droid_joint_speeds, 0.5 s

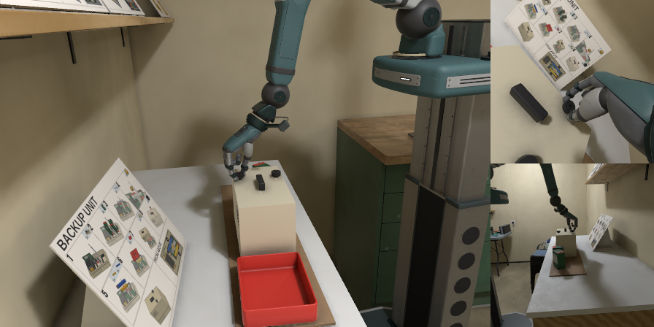R joints 0 55 113 -25 -2, 585 18 184, 0 -2 -100, 100 4 0, 2, tips 2 35 125, 28 60 126, 7 44 69. Torso joints 953. Camera 785 1007 587, -20 -92 -35, -97 23 -5

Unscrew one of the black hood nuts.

[0.00, 0.00, 0.00, 0.00, 0.00, 0.84, 0.023, -0.022, 0.000, -0.021, 0.021, 0.000, 0.000, 0.000, 0.000, 0.000]
